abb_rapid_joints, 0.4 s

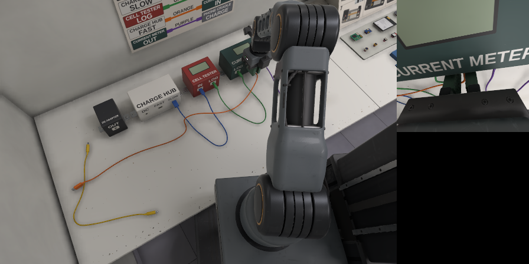R joints 98 54 83 0 43 -32, -10 -527 49, 0 0 -100, -91 -42 0, 11. Torso joints 519. Base. Camera 230 64 793, -2 -43 -90, -100 7 -1
MoveAbsJ [97.6,53.8,83.2,-0.2,42.7,-32.3], vmax, fine, tool0;
g_MoveTo 11.2;
Set_torso [518.8];
Set_base [0.0,0.0,0.0];

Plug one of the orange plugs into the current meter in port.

MoveAbsJ [98.3,52.6,85.9,-0.5,41.9,-32.6], vmax, fine, tool0;
g_MoveTo 0.2;
